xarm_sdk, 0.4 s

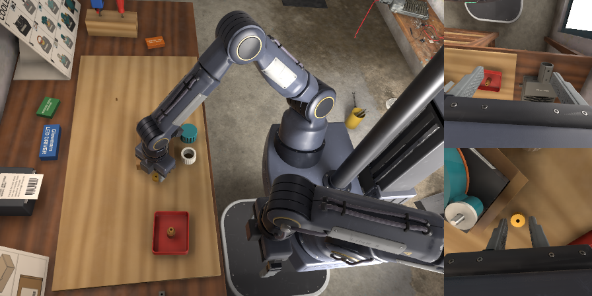R 513 -88 50, 1 0 -100, -73 68 -1, 34. L 296 217 299, 0 0 -100, 0 100 0, 110. Base. Camera 491 411 1013, -17 -51 -84, -99 12 12
right.set_servo_cartesian([512.9, -88.2, 50.3, -179.6, 0.1, -132.9])
right.set_gripper_position(261)
left.set_servo_cartesian([296.0, 217.4, 299.0, -180.0, -0.1, 180.0])
left.set_gripper_position(850)
base.move(0.0, 0.0, 0.0)

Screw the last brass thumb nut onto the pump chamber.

right.set_servo_cartesian([513.5, -88.3, 33.3, -179.5, 0.1, -133.1])
left.set_servo_cartesian([296.3, 217.5, 298.9, -180.1, -0.1, 180.0])
base.move(0.1, 0.0, 0.0)
